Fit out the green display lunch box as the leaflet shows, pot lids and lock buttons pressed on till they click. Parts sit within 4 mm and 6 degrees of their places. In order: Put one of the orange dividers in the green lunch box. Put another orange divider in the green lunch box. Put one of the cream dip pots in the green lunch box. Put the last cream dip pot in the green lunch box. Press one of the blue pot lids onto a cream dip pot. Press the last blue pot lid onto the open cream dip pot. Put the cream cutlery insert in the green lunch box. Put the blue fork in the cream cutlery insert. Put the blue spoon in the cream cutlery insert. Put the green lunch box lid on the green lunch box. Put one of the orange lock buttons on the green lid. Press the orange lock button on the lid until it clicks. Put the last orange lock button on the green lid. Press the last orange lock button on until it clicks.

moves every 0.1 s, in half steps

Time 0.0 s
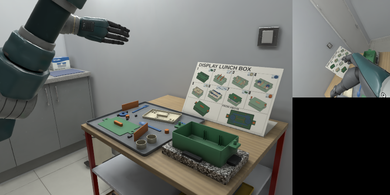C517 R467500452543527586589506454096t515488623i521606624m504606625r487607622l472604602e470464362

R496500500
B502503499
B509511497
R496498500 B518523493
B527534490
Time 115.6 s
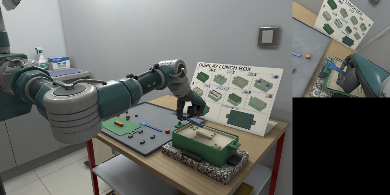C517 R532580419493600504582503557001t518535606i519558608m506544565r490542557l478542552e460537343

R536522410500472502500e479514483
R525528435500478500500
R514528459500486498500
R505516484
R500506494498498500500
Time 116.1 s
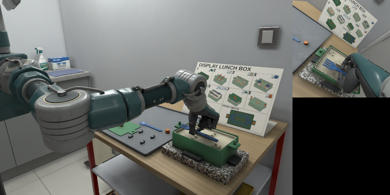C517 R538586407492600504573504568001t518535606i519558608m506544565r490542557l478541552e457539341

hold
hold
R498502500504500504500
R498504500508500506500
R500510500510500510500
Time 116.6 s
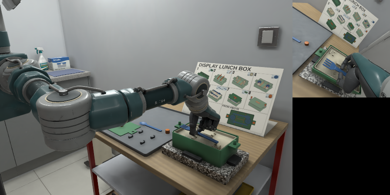C517 R538587407489599506573504568001t518535606i519558608m506544565r490542557l478541552e457539341

R500512498513500511500
R498512498
R498510500
R496508502
R496506500
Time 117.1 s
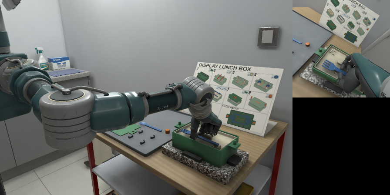C517 R538590407484598511573504568001t518535606i519557607m506544565r490542557l478541552e458539342

hold
hold
R498500500500496502500
R498500500500492502500
R498500502500490500500
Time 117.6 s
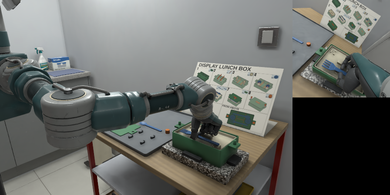C517 R538590406484598511570504571001t518535606i519558607m506544565r490542557l478541552e458539342

R496500502500488500500
hold
hold
R496500500500508500500
R496500500500514500500
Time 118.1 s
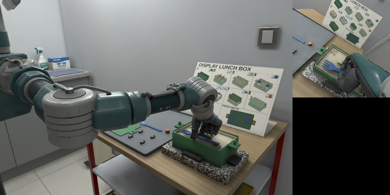C517 R538590407483598511570504572001t518535606i519558607m506544565r490542557l478541552e459539342

R496500500500512500500
hold
hold
hold
R498500500498504500500
R498500500498508500500
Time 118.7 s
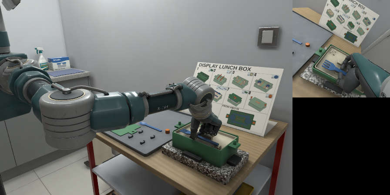C517 R538590407484598511573504568001t518535606i519557607m506544565r490542557l478541552e458539342

R498500500500512500500
R496500500500514500500
hold
R498500500500502500500
R498500500500492500500
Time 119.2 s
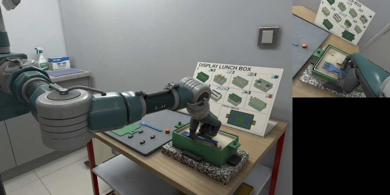C517 R538590407485598513578504563001t518535607i520557607m506544565r490542557l478541552e457539341

R498500500500486500500
R498500500500488500500
hold
hold
R496498500
R496492500
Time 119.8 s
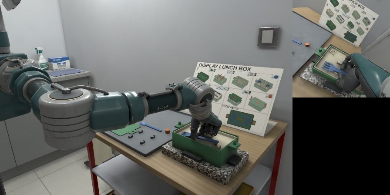C517 R538590406484598512573504568001t518535607i520557607m506544565r490542557l478541552e458538342

R496484500t501504498i499497499
R498476502
R498476502
R496480502
hold
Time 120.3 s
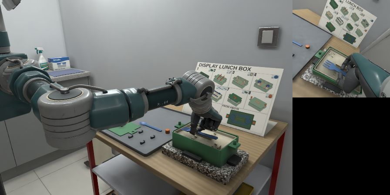C517 R538585407484598512573504568001t519535607i518557607m506544565r490542557l478541552e458538341

hold
hold
R498500500502498504500
R498502500506496508500
R500504500513492513500
R500506500519490517500
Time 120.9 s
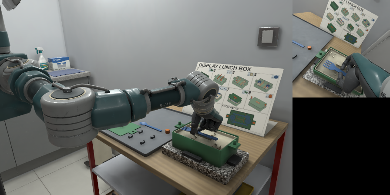C517 R538586407479596515571505570001t519535607i518557607m506544565r490542557l478541552e459538343

R500508498521488521500
R500508498519488521500
R500508500517490517500
R500508502513492513500
R498508500
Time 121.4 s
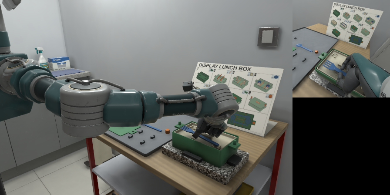C517 R538588407461588527564504577001t519535607i518557607m506544565r490542557l478541552e465536348

R496508500
R494506498
R496504500
hold
hold
